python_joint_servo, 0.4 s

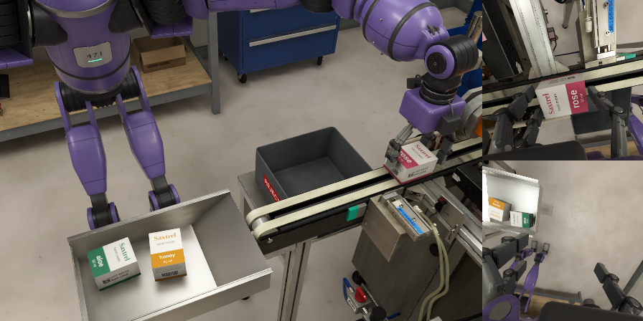R joints 130 89 -79 101 -71 100 -138, 561 -283 289, 0 0 -100, 0 -100 0, 128. L joints 99 90 -73 59 101 -86 -8, 617 581 122, 0 0 -100, 0 -100 0, 100. Torso joints 377. Camera 1103 -34 777, -66 28 -70, 39 92 0
right.servo_j([2.265, 1.559, -1.370, 1.762, -1.237, 1.751, -2.404])
right.gripper.move(0.128)
left.servo_j([1.727, 1.573, -1.281, 1.024, 1.770, -1.501, -0.134])
left.gripper.move(0.100)
torso.move(0.377)

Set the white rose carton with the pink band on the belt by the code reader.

left.servo_j([1.857, 1.599, -1.262, 1.070, 1.734, -1.636, -0.076])
left.gripper.move(0.128)
